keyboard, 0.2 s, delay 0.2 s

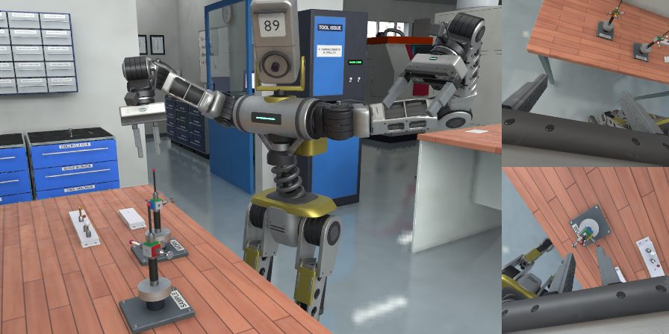R -262 213 1077, 11 99 -11, -97 8 -21, 33. L 330 86 905, -62 74 -27, -46 -6 89, 110. Base. Camera 486, 0 23 97, 100 1 0

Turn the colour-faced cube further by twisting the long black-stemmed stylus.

R> d2 f9 s3 i1 q9 j2
